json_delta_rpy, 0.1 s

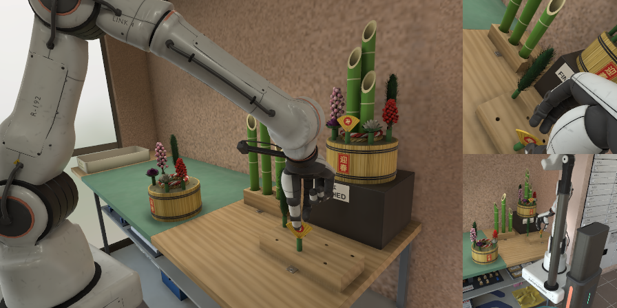R 511 -311 134, 0 1 -100, 97 23 0, 26, tips 22 43 176, 34 90 178, 9 91 178, -14 57 94, -30 56 84. Base. Camera -79 -586 461, 76 61 -23, 61 -79 -7

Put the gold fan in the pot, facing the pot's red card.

{"arm": {"position": {"x": 0.1, "y": 0.1, "z": -4.5}, "grip": 0.13, "thumb": {"thumb_x": 0.0, "thumb_y": 1.0, "thumb_z": 0.0}, "index": {"index_x": 0.0, "index_y": -1.1, "index_z": 0.0}, "middle": {"middle_x": 0.0, "middle_y": -1.2, "middle_z": 0.0}}}
